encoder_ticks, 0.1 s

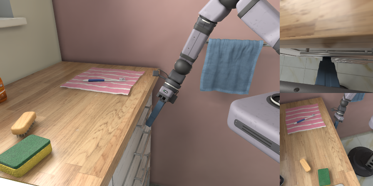R joints -25 42 115 74 34 -88, 385 312 20, -5 56 -82, 70 -57 -44, 0. Torso joints 756. Camera -248 618 478, 84 -35 -41, -38 -92 0
1764,2521,3360,2893,2431,1049,0,756

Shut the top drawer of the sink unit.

1757,2528,3344,2887,2431,1064,0,756
